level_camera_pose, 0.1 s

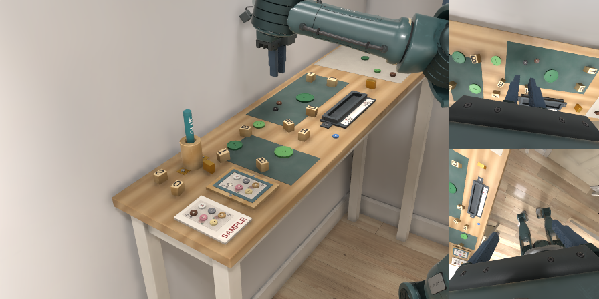R 527 330 1088, 0 100 0, 100 0 2, 110. L 105 507 1181, 1 100 0, 66 0 75, 19. Base. Camera 1508, -3 53 85, 100 6 0
R632583522500600500600500502110 L526627545501600500566500575019 B500500500

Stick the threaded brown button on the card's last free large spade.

L528638553501600500584500555019
